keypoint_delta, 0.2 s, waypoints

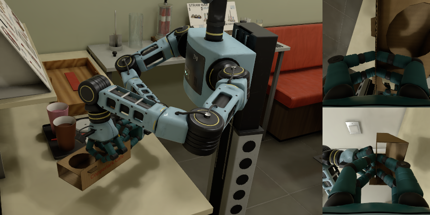R -109 600 908, -59 0 -81, 1 100 -1, 0, tips 19 -5 130, 19 6 130, -19 5 130, -19 -6 130. L -122 606 801, 15 98 -11, -79 19 58, 0, tips 19 6 107, 19 -6 108, -19 -6 108, -19 5 107. Base. Camera 769, 2 47 88, 100 -5 0

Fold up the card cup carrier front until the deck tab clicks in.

R501499500500501500500501500t500522486i500462467m500464469r500537468 L494500505505500494512496490t500490492i500517480m500517480r500485488 B500500500
